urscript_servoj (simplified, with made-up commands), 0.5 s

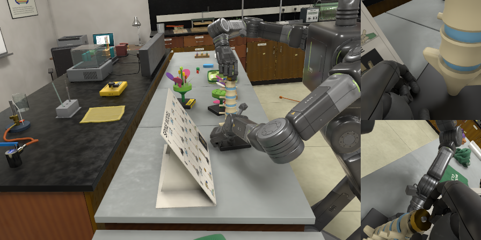R joints 98 50 -88 109 125 -71 -50, 362 -118 289, 0 0 -100, -28 96 0, 25, tips 16 19 106, 16 75 107, 6 44 74, -10 40 66, -21 39 59. L joints 58 28 -93 99 42 -33 66, 387 -70 18, -25 -43 -87, -86 50 0, 14, tips 17 -26 106, 17 -68 107, 6 -43 74, -10 -40 66, -22 -39 59. Torso joints 386. Base. Camera 443 1063 638, 11 -91 -40, -99 -9 -7
right: servoj([1.7174, 0.8717, -1.5419, 1.8978, 2.1883, -1.2368, -0.8778])
right: rq_move(188)
right: set_thumb([0.016, 0.019, 0.106])
right: set_index([0.016, 0.075, 0.107])
right: set_middle([0.006, 0.044, 0.074])
right: set_ring([-0.010, 0.040, 0.066])
right: set_little([-0.021, 0.039, 0.059])
left: servoj([1.0067, 0.4838, -1.6267, 1.7269, 0.7352, -0.5720, 1.1475])
left: rq_move(217)
left: set_thumb([0.017, -0.026, 0.106])
left: set_index([0.017, -0.068, 0.107])
left: set_middle([0.006, -0.043, 0.074])
left: set_ring([-0.010, -0.040, 0.066])
left: set_little([-0.022, -0.039, 0.059])
set_torso([0.386])
set_base([0.000, 0.000, 0.0000])

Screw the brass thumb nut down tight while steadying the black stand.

right: servoj([1.6818, 0.7984, -1.5042, 1.8066, 2.2522, -1.3855, -1.0993])
right: set_thumb([0.016, 0.018, 0.106])
right: set_little([-0.021, 0.039, 0.060])
left: servoj([1.0022, 0.4824, -1.6280, 1.7221, 0.7314, -0.5696, 1.1474])
left: rq_move(213)
left: set_thumb([0.016, -0.025, 0.107])
left: set_index([0.016, -0.068, 0.108])
left: set_middle([0.006, -0.043, 0.075])
left: set_little([-0.021, -0.039, 0.060])
set_base([0.000, 0.000, 0.0002])
